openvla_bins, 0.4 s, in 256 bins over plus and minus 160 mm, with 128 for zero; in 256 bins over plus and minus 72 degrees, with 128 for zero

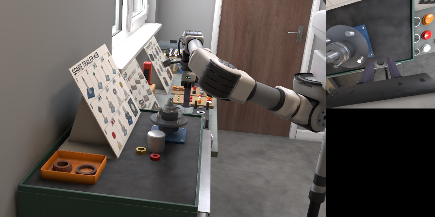R 84 -23 1518, -7 94 33, 11 -32 94, 37. Base. Camera 567, 7 -94 -33

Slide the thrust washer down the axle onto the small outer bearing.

99 99 70 128 128 128 1 128 128 128
